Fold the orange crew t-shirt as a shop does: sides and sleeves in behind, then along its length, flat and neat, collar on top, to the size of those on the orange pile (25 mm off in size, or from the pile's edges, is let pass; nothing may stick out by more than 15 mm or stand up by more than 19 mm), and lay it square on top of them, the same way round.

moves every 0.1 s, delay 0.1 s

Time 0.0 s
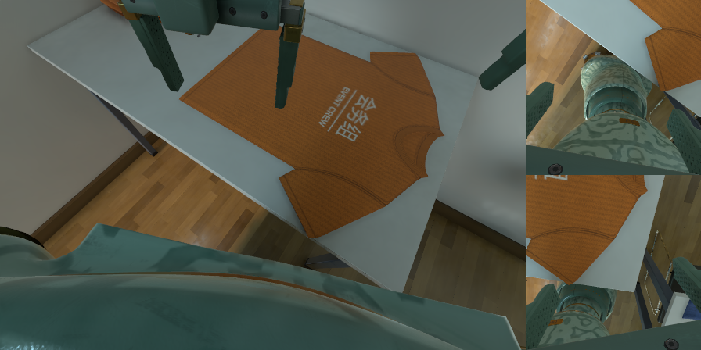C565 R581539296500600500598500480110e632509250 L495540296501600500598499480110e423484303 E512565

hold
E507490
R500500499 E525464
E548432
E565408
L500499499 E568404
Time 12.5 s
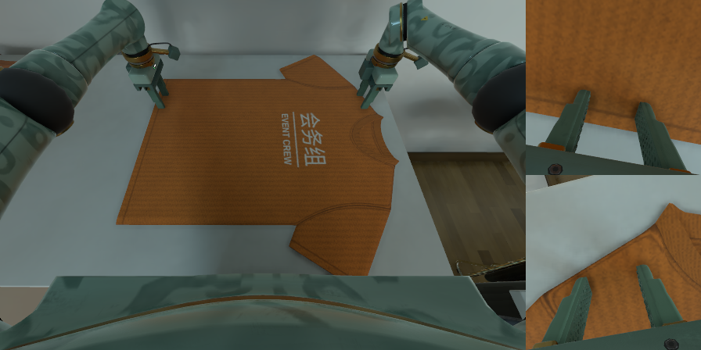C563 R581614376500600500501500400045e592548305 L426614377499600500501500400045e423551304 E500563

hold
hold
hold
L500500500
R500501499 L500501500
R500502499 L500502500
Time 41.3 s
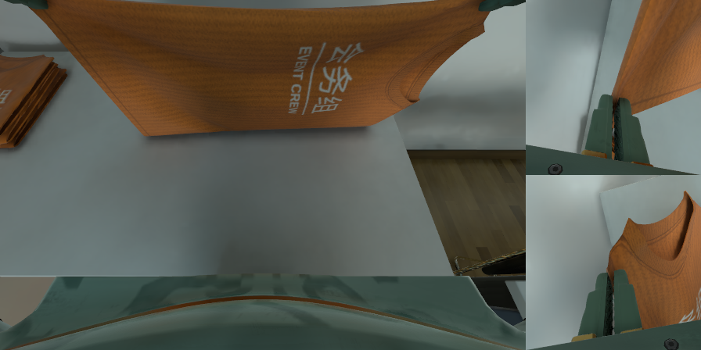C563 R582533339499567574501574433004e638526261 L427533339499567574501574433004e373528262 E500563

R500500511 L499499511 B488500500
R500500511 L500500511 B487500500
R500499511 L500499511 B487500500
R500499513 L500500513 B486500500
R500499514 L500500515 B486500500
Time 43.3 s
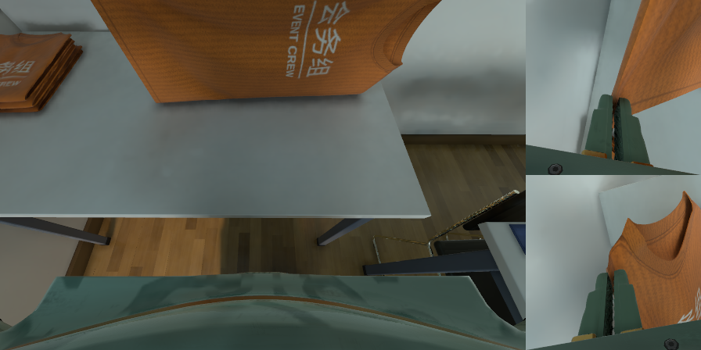C563 R582533372499567574501574433004e627526281 L426533372499567574501574433004e386531283 E500563

R501499516 L500499516 B483499500
R500499515 L500499515 B483499500
R500499514 L500499515 B484500500
R500499514 L500499515 B485500500
R500499514 L499500514 B485500500
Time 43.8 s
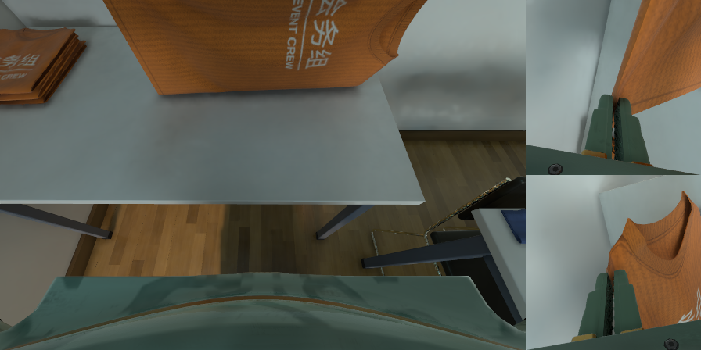C563 R582534380499567574501574433004e623526286 L426533381499567574501574433004e391531288 E500563

R501499513 L500499513 B486500500
R501499511 L500498512 B486500500
R500499512 L500499512 B487500501
R500499511 L500500510 B488500501
R500498510 L500499510 B489500500
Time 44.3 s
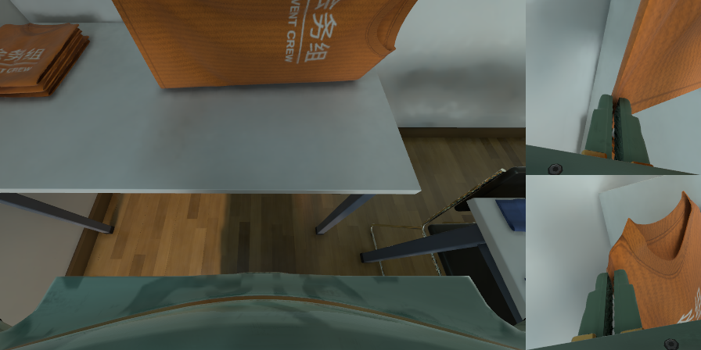C563 R583534387499567574501574433004e619525290 L426533388499567574501574433004e395531292 E500563

R500499509 L500499509 B490500500
R500499508 L501498508 B491500500
R500499507 L500499507 B491500500
R500499506 L500499507 B492500500
R501499505 L500499505 B494500500
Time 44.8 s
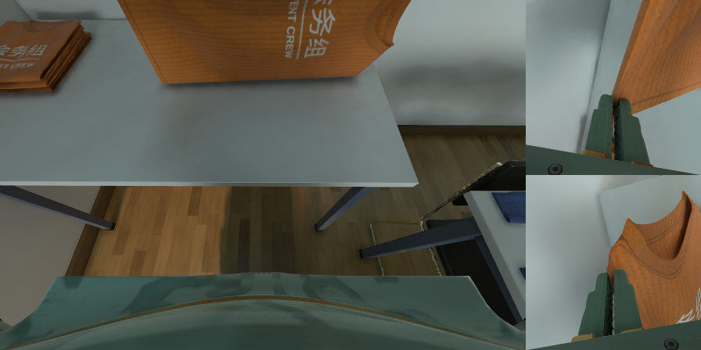C563 R582534391499567574501574433004e616525292 L427533392499567574501574433004e398530294 E500563

R500499505 L500499504 B495500500
R500500504 L500500504 B496500500
R500498502 L499499502 B497500500
L500499501 B498500500
R500499500
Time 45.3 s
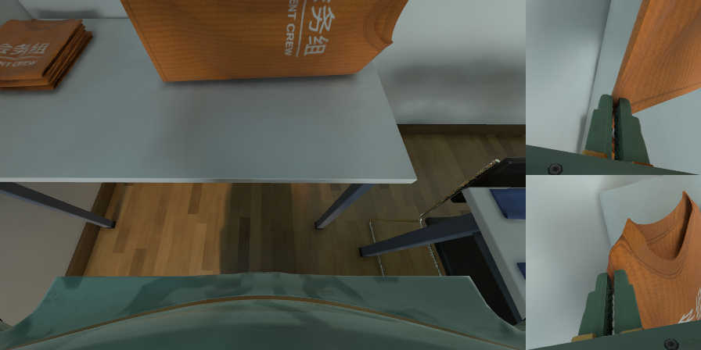C563 R582533393499567574501574433004e615525293 L426533394499567574501574433004e400530295 E500563

L500499500500501500500
hold
hold
hold
hold
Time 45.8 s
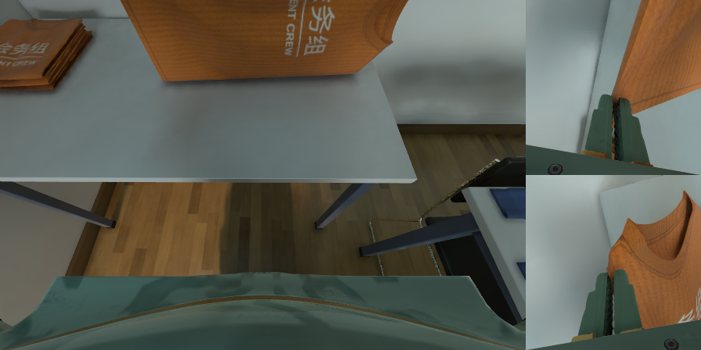C563 R582534393499567574501574433004e615525293 L427533394500567574500574433004e400530295 E500563

hold
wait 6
R500508490498500500500 L500508490498500500500
R500516481497500500500 L500516480496500500500
R500521476496500500500 L499521475496500500500
R500521476495500500500 L500520475496500500500
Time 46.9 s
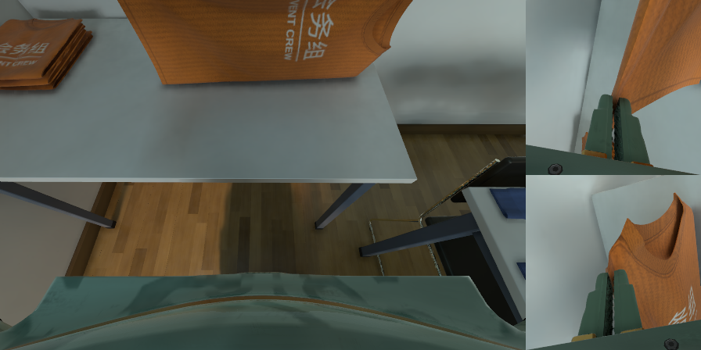C563 R582539387499569572501572431004e619527290 L427538388500570572501572430004e395533292 E500563

R500521476495500500500 L499521476495500500500
R500521476495500500500 L499521476495500500500
R500521476495500500500 L499521476495500500500
R499520476495500500500 L500521475495500500500
R500521477495500500500 L500521476495500500500
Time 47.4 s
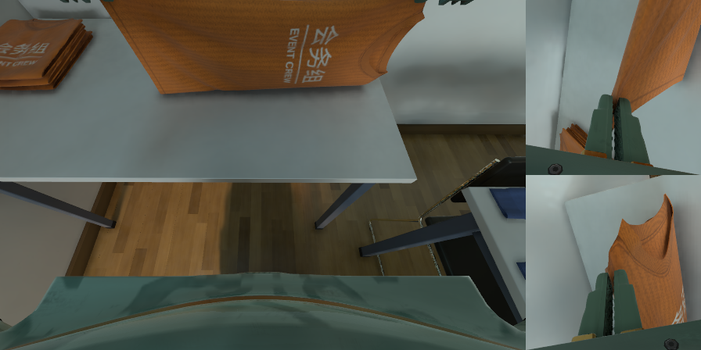C563 R582550375499575566501566425004e625530284 L427549376500575566501566425004e388537285 E500563

R500521477495500500500 L500521476495500500500
R500520476495500500500 L499521476495500500500
R500520476495500500500 L499520475495500500500
R500520476495500500500 L500520475495500500500
R500521477495500500500 L500520476495500500500
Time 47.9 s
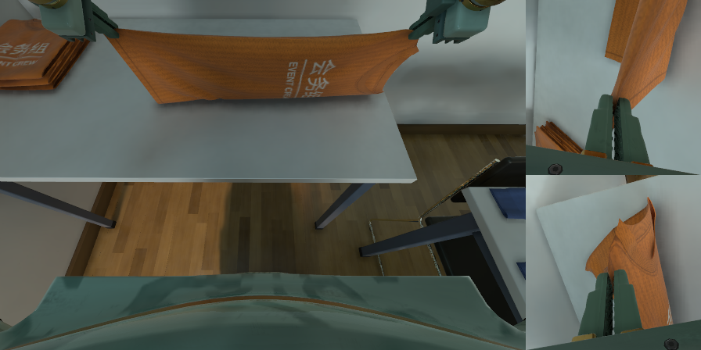C563 R583561364499580560501560420004e630533278 L427560364499580560501560420004e383539278 E500563

R500521477495501500500 L500521476495500500500
R500521477495500500500 L499521476495500500500
R500520478496500500500 L499521478496500500500
R500520480 L500520480497500500500
R500521481498500500500 L500520481497500500500
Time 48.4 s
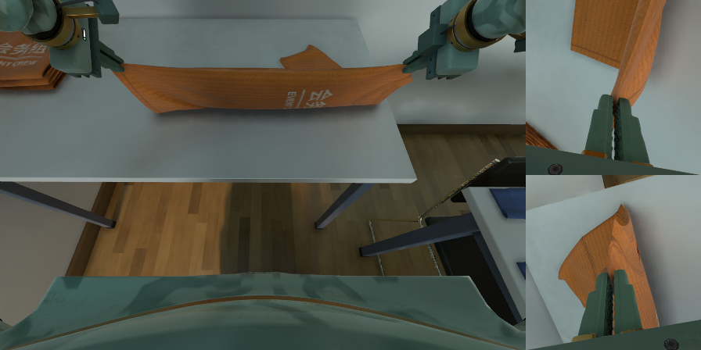C563 R583572352500584554501554416004e634536272 L427572353499584554501554416004e378542272 E500563

R500521481498500500500 L500520481
R500521481498500500500 L500521481498500500500
R500521480498500500500 L500521480498500500500
R500521481498500500500 L500521480498500500500
R500520481498500500500 L500521481498500500500
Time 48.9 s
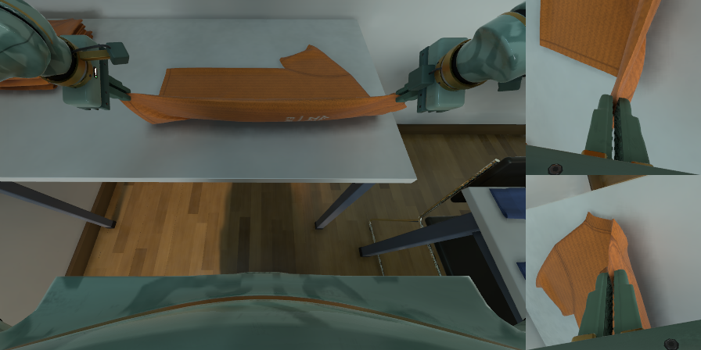C563 R583584343500586551501551414004e636539266 L427583343499586551501551414004e375544265 E500563

R500520481498500501500 L500521481498500500500
R500521481498500500500 L500520481498500500500
R500521481498500500500 L500520481498500500500
R500521481497500500500 L500521481498500500500
R500520481 L500521481498500500500
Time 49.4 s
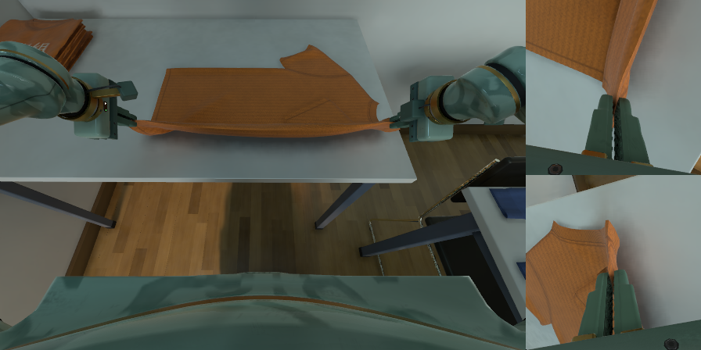C563 R583595333500588548501548412004e639541260 L427594334499587549501549413004e373546259 E500563

R500520481498500500500 L500520481498500500500
R501521481498500500500 L500520481498500500500
R500520481498500500500 L500520481498500500500
R500516485 L500516484
R500511489 L500511488
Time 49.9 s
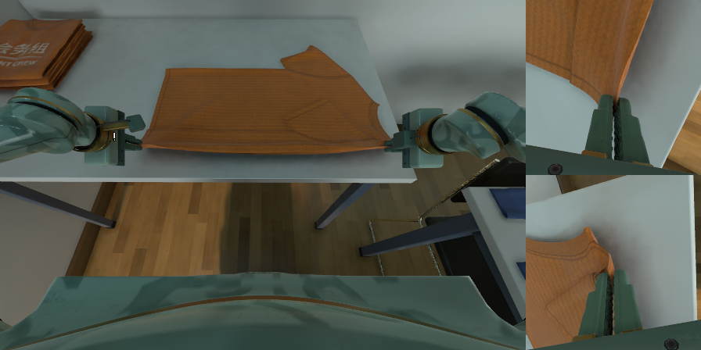C563 R583605324500589546501546411004e640543256 L427604324499589546501546411004e371547254 E500563

R500508490 L500508491
R500508491 L500508491
R500508491 L500508491
R500508491 L500508491
R500508490 L500508491
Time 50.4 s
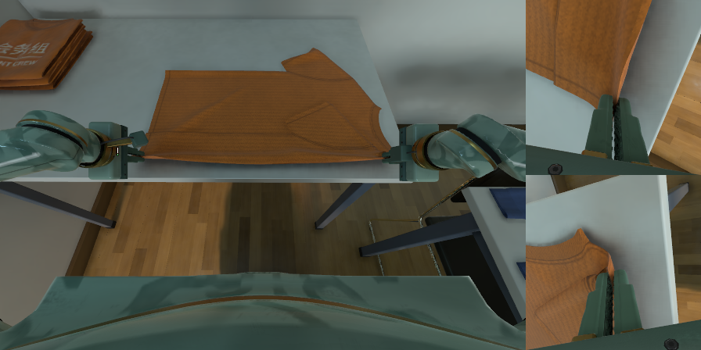C563 R583610320500589546501546411004e640544253 L427609320499589546501546411004e371547252 E500563

R500507491 L500507491
R500504494 L500504494
hold
hold
hold
hold
